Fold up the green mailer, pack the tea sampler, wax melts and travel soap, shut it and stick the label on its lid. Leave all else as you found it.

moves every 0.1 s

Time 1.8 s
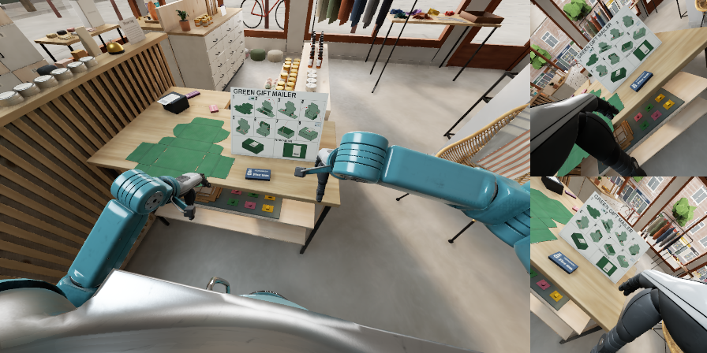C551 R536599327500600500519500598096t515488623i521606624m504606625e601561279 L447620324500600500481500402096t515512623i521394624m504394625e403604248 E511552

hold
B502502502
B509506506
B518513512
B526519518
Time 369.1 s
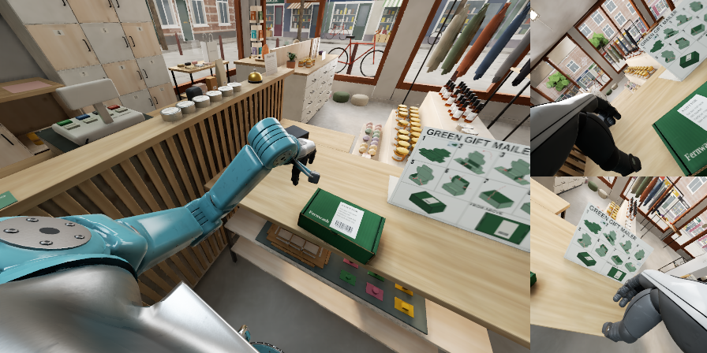C542 R626559283486599490579517559040t515519624i521574625m504574625e618511201 L526582349515597521447526420072t515497624i521409625m504409626e457595315 E533542

B525480526
B534472536
B541466543
B546463548
B548462550
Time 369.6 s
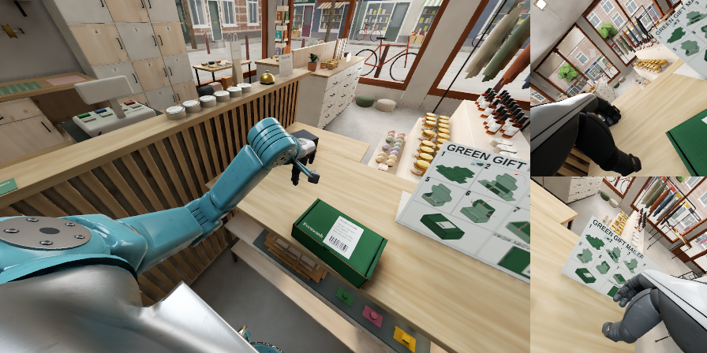C542 R626559284486598489579517559040t515519624i521574625m504574625e617511201 L525582349515597521446526420072t515497624i521409625m504409626e456595315 E533542

B548462550
B545464548
B540468542
B532473534
B523481525
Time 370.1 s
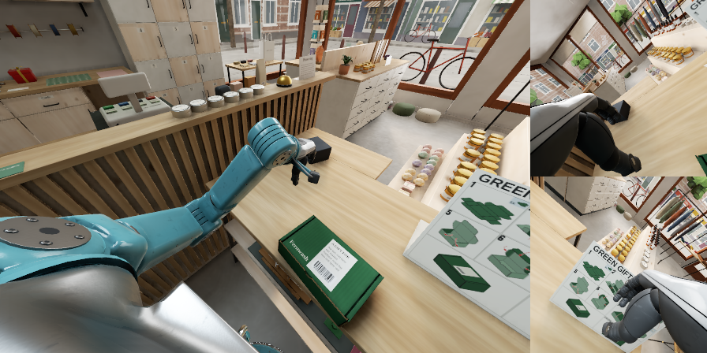C542 R626559283486598489578518559040t515519624i521574625m504574625e619511202 L525582349515597521446526420072t515497624i521409625m504409626e457595315 E533542

B513489515
hold
hold
hold
hold
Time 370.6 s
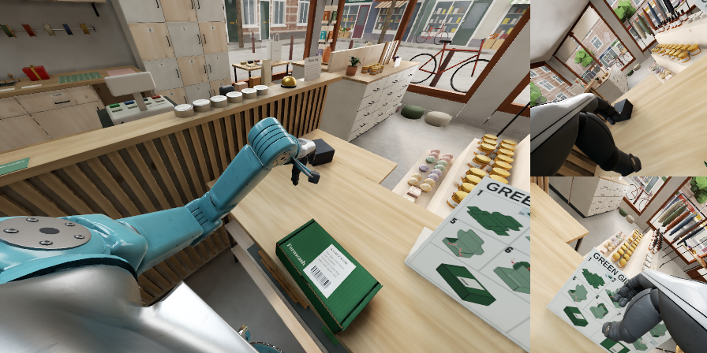C542 R626559283486598489579517559040t515519624i521574625m504574625e617511201 L525582349515597521446526420072t515497624i521409625m504409626e457595315 E533542

hold
hold
hold
E495501
E475504
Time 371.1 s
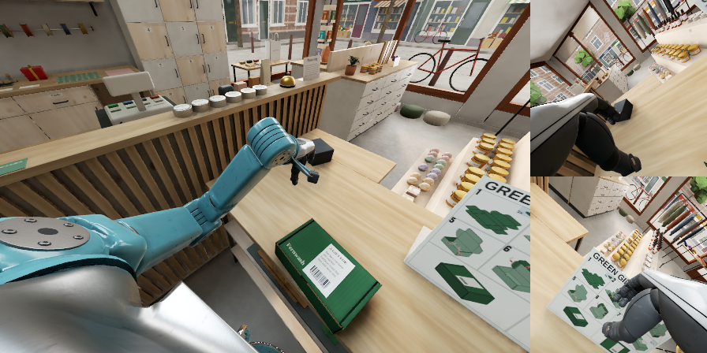C542 R625559285486598489578517560040t515519624i521574625m504574625e617511202 L524582349514597522447526419072t515497624i521409625m504409626e455595314 E532542

E444509
E410514
E383519
E368521
E369521
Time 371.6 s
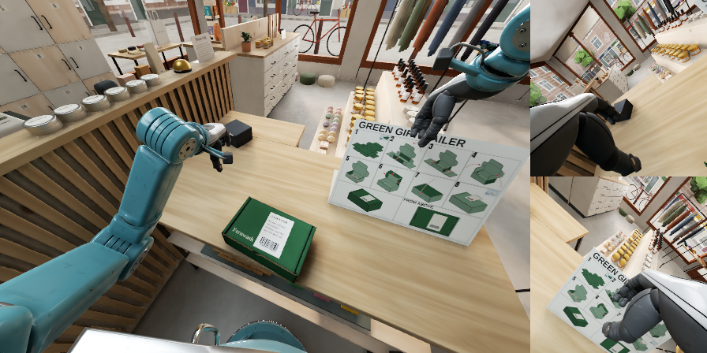C547 R579557344494598484536517592040t515519624i521574625m504574625e615510268 L459580347501597526496526403072t515497624i521409625m504409626e418593282 E502547

E385518
E415514
hold
hold
hold
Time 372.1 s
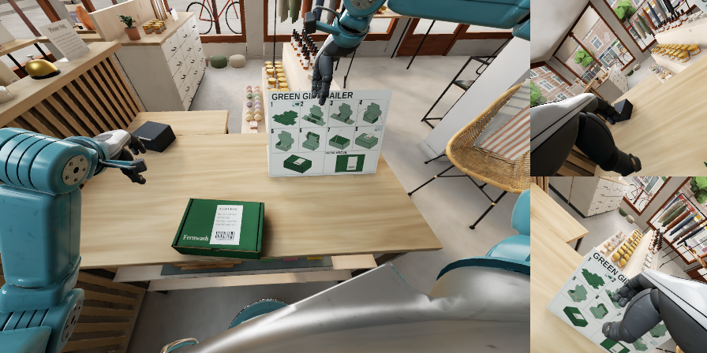C550 R534556366500598483501517598040t515519624i521574625m504574625e595509308 L421579327492597525531526408072t515497624i521409625m504409626e406592251 E481551

hold
hold
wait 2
R510500517
R520500534500499500500
R526501542500498500500
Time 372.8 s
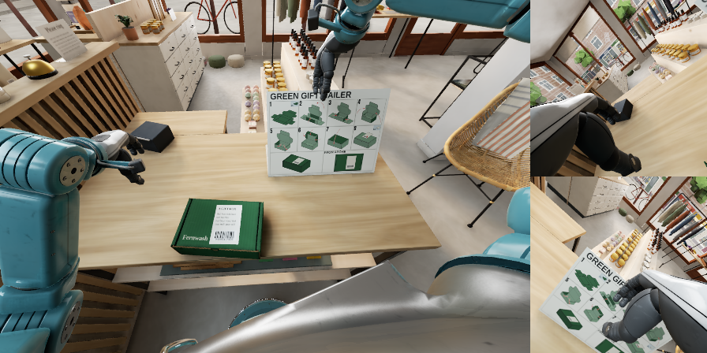C551 R538556373500598482500518598040t515519624i521574625m504574625e593510310 L420579326492597525531526409072t515497624i521409625m504409626e405592251 E481551

R525500542
R525499542501499500500
R524500542501499500500
R520504543501499500500
R515507542501499500500
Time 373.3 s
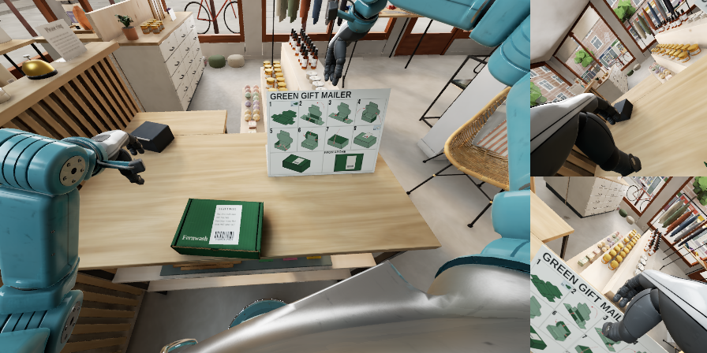C551 R549556393500598482498518598040t515519624i521574625m504574625e585514316 L420579326492597525531526409072t515497624i521409625m504409626e405592251 E481551

R508506527
R503503510
hold
R501499500
hold
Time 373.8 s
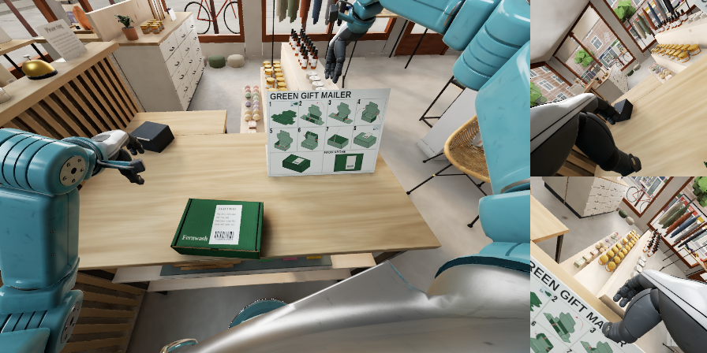C551 R552558402500599483497517598040t515519624i521574625m504574625e579516320 L420579326492597525531526409072t515497624i521409625m504409626e405592251 E481551

hold
R499509497e505500499
R500519494e512502496
R500525492
R500523492
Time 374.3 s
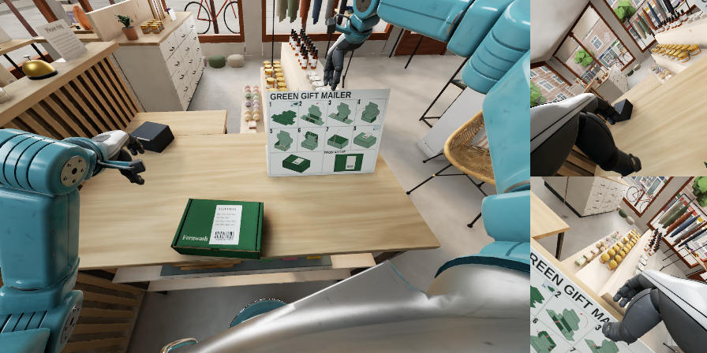C551 R552565401500599483497517599040t515519624i521574625m504574625e583518319 L420579326492597525531526409072t515497624i521409625m504409626e405592251 E481551

R500514495
R500505499
hold
hold
hold
Rt500504500i500495500m500495500
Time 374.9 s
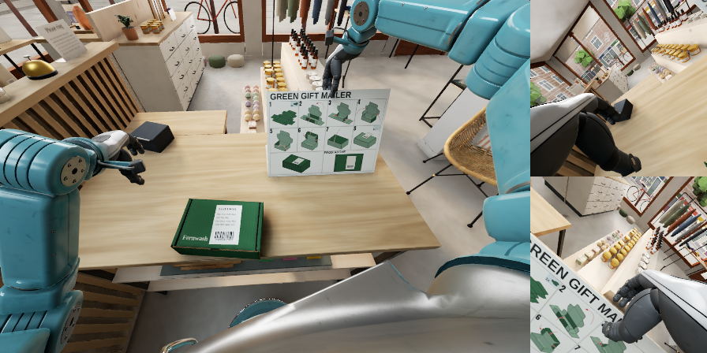C551 R552568399500599483497517598040t515519624i521574625m504574625e585519318 L420579326492597525531526409072t515497624i521409625m504409626e405592250 E481551

hold
Rt500504500i500495500
Rt500503500i500494500m500495500
Rt500503500i500495500
Rt500503500i500494500m500495500
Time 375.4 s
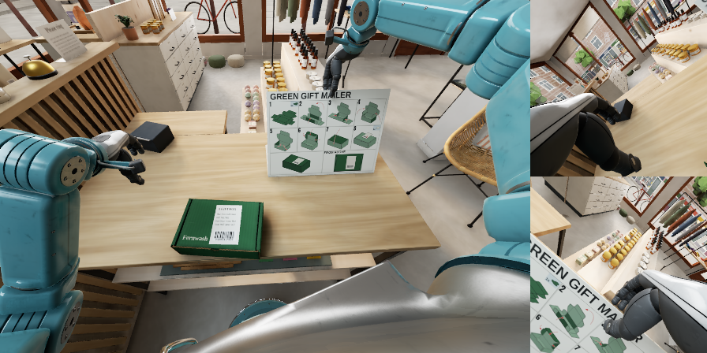C551 R552568399500599483497517598027t515524624i521566626m504567625e585519318 L420579326492597525531526409072t515497624i521409625m504409626e405592250 E481551

Rt500504500i500494500m500495500
Ri500494500m500495500
Rt500504500i500494500m500495500
Rt500504500i500494500m500495500
Rt500504500i500494500m500495500
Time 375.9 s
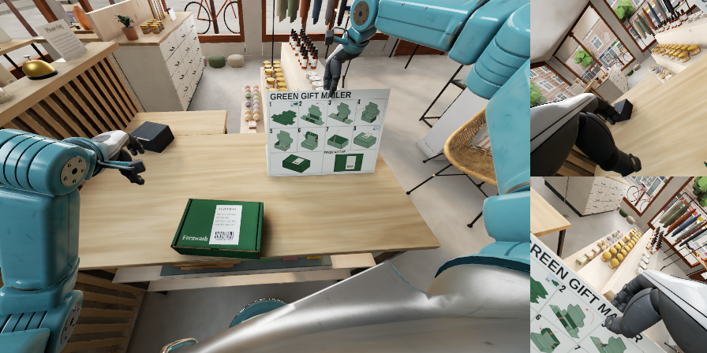C551 R552568399500599483497517598014t515529624i521557626m504560625e585519318 L420579326492597525531526409072t515497624i521409625m504409626e405592250 E481551

Rt500504500i500494499m500495500
Rt500504500i500495499m500495500
Rt500504500i500499499m500495500
R500500499t500504500m500495500
Rt500504500
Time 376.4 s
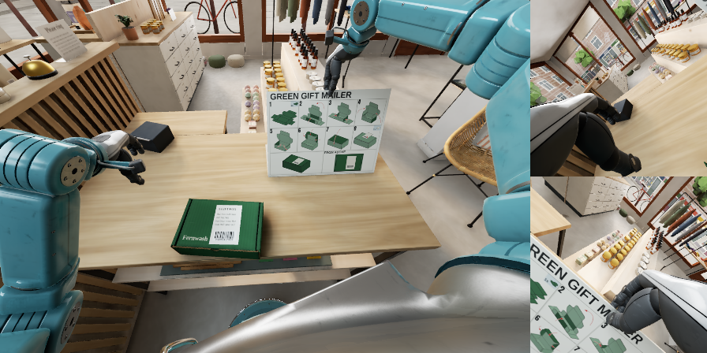C551 R552568399500599483497517598003t515535624i521553625m504553626e585519318 L420579326492597525531526409072t515497624i521409625m504409626e405592250 E481551

Rt500505500m500500499
Rt500504499i499498500m500497499
Rt501513495i499491497m501493497
Rt502521491i499485494m501489495
Rt503523490i499485493m501489494
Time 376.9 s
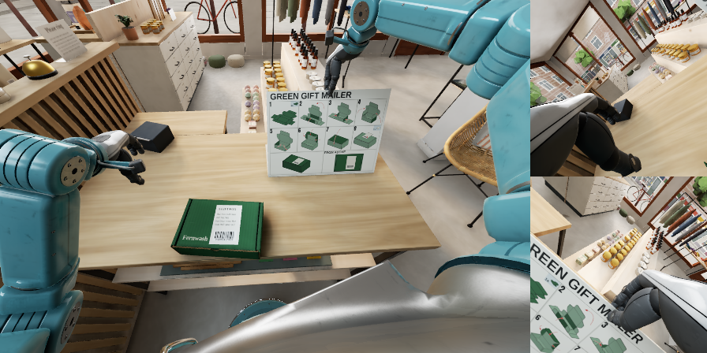C551 R552568399500599483497517598000t515538624i521552625m504552626e585519318 L420579326492597525531526409072t515497624i521409625m504409626e405592250 E481551

Rt503523490i498485493m500489494
hold
hold
R497498490500499500500i502485493
R494497480
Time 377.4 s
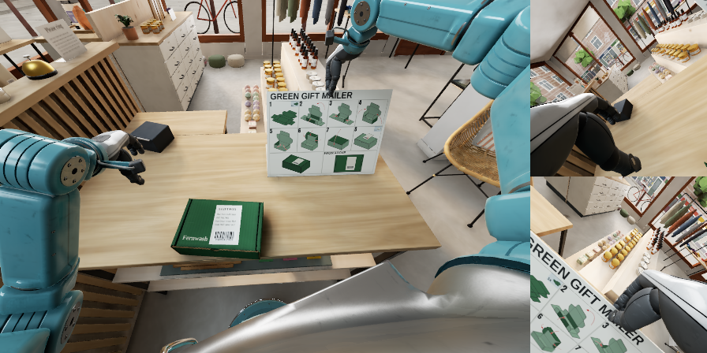C551 R551568397500599483496517598000t514539624i517551624m502551626e586519317 L420580326492597525531526409072t515497624i521409625m504409626e405592250 E481551

R493498474500498500500
R493500472
R492501471499498500500e517495488
R491501471
R491500472500498500500
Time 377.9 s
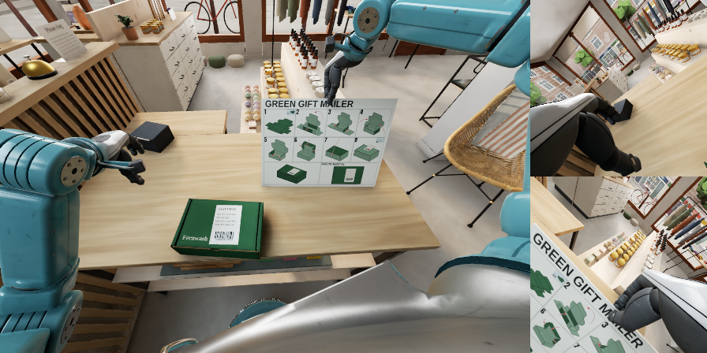C551 R547568382501599483493517598000t514539624i517552625m502551625e596517311 L420579326492597525531526409072t515497624i521409625m504409626e405592250 E481551

R493500474
R496500483499499500500t503523490i503484492
R498500494
hold
hold
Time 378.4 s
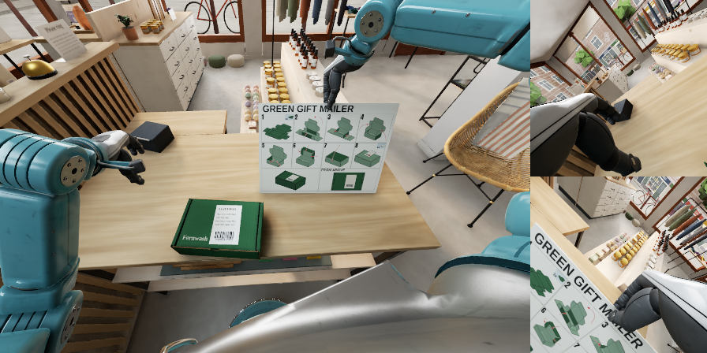C551 R546568376501598482492518598000t514539624i517552624m502551625e599517309 L420579326492597525531526409072t515497624i521409625m504409626e405592250 E481551

hold
Rt501512496i502490496m502495498
Rt499500500i500499500m500499500
Rt500499500i500501500m500501500
Rt500499500i499501500m499501500
Rt500498499i499502499m500502499
Rt500497499i499502499m500503499
Rt501491500i500510500m500509498
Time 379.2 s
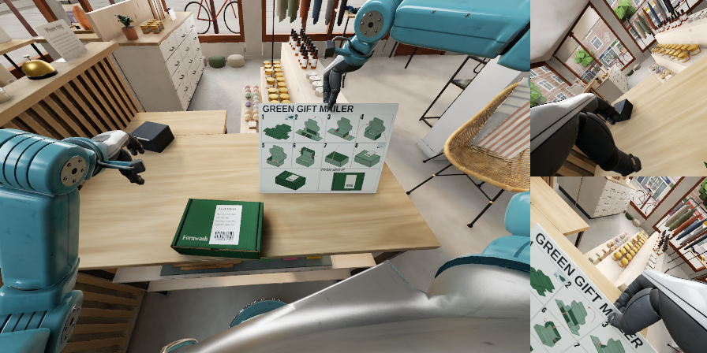C551 R546568377501598482492518598005t513535623i516556624m502555625e599517309 L420579326492597525531526409072t515497624i521409625m504409626e405592251 E481551

Rt501489501i501515500m501514499
Rt501493501i504515500m501510500
Ri503506501m502508501
Ri503500501m502503501
Ri502497500m501501500
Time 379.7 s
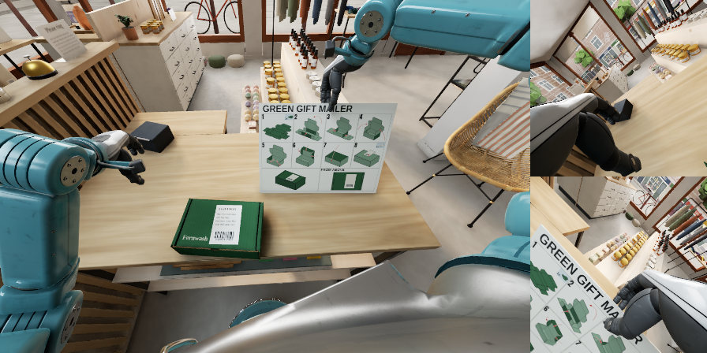C551 R546568377501598482492518598027t515527624i520569625m504568625e599517309 L420579326492597525531526409072t515497624i521409625m504409626e405592251 E481551

Ri502497500
Rm500499500
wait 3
R500488503t501494500i500506500m500506500
R500476505t501488500i500512500m500511500
R500473497501501500500t500483500i500516500m500516500
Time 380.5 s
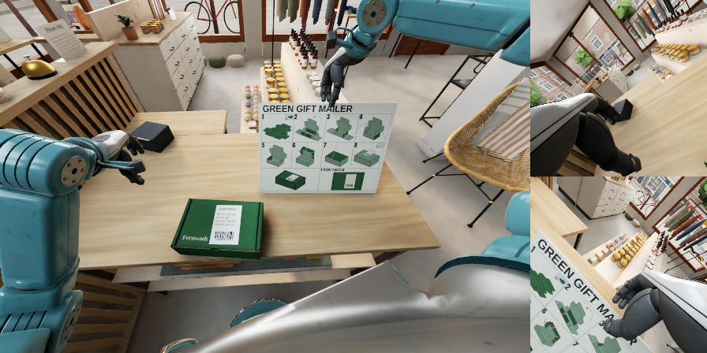C551 R546563378501598482492518598036t515522624i521572625m504573625e598515309 L420579326492597525531526409072t515497624i521409625m504409626e405592251 E481551

R500478485500502500500t500482500i500518500m500517500
R502488469500504500500t500481500i500518500m500518500e515496486
R501497456500505500500t500482500i500517500m500518500e521500482
R499501450500504500500t500484499i499513500m500517500e522503481
R495499451501501500500t500489498
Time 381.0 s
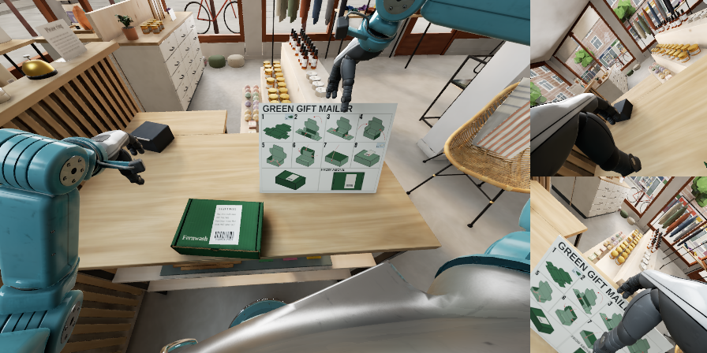C551 R546557363500599483497517599087t515496625i522598626m504598626e606514302 L420579326492597525531526409072t515497624i521409625m504409626e405592251 E481551

R485494457503496500500i500506499
R475488465505491501500
R468484473506487501500
R467483479506485501500
R467483482507484501500e490485502
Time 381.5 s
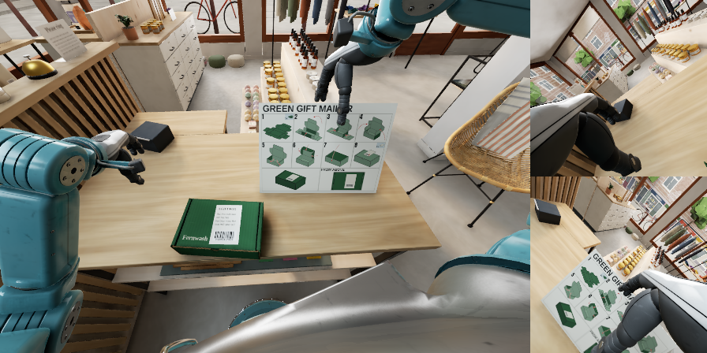C551 R533551344501600494481507598096t515488623i521604625m504606626e606512300 L420579326492597525531526409072t515497624i521409625m504409626e405592251 E481551

R469484484507485502500
R480490489504490501500
R493496496
hold
hold
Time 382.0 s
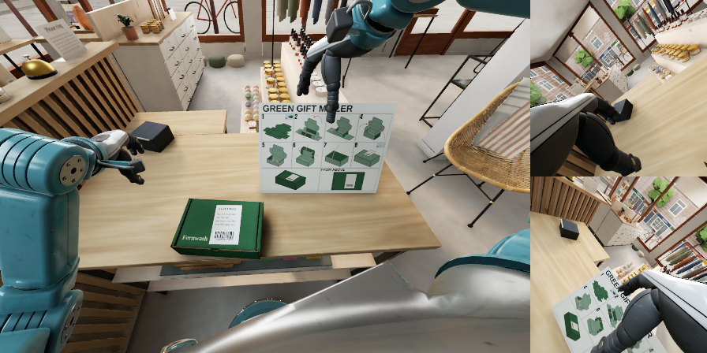C551 R524546340500600500467500594096t515488623i521604625m504606626e604508300 L420579326492597525531526409072t515497624i521409625m504409626e405592251 E481551

hold
hold
hold
hold
hold
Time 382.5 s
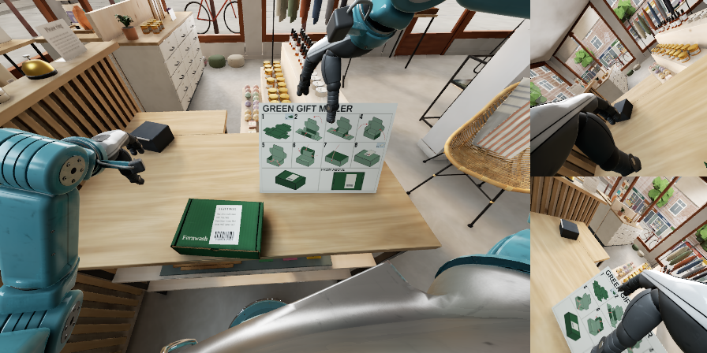C551 R524546340500600500467500594096t515488623i521604625m504606626e604508300 L420579326492597525531526409072t515497624i521409625m504409626e405592251 E481551

hold
hold
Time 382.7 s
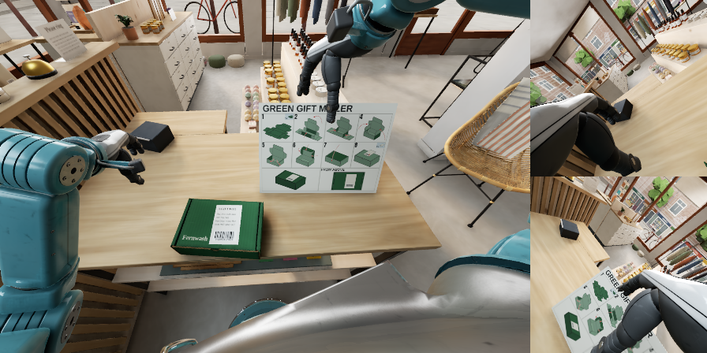C551 R524546340500600500467500594096t515488623i521604625m504606626e604508300 L420579326492597525531526409072t515497624i521409625m504409626e405592251 E481551

hold
hold
hold
hold
hold
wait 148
done
